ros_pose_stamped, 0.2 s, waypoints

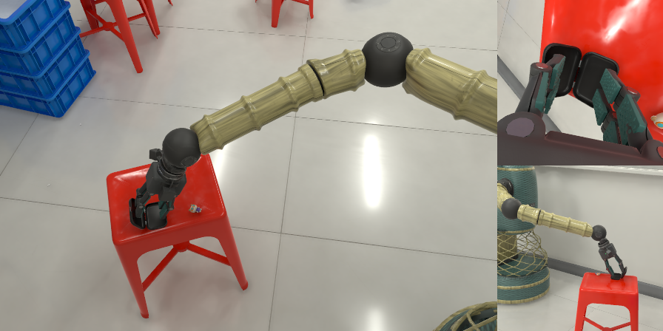R 1023 -259 507, 44 18 -88, -81 -33 -48, 50. Camera 668 250 1419, 11 -59 -80, -99 -16 -3
pose: {position: {x: 1.0231, y: -0.2590, z: 0.5070}, orientation: {x: -0.803, y: 0.543, z: -0.137, w: 0.205}}
gripper: {position: 0.0496}

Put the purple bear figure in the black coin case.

pose: {position: {x: 1.0083, y: -0.2640, z: 0.5264}, orientation: {x: -0.812, y: 0.529, z: -0.147, w: 0.199}}
gripper: {position: 0.0522}
